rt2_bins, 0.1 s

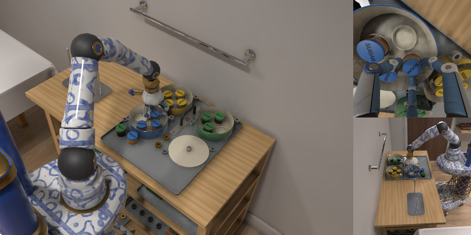R 542 118 52, 10 0 -99, 99 1 10, 46, tips 0 -32 146, 27 15 146, -27 16 146. Base. Camera -269 -582 1121, 57 41 -71, 62 -78 5

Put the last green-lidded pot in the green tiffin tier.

0 128 128 128 128 128 128 165 128 128 128 129 129 128 128 128 128 128 128 128
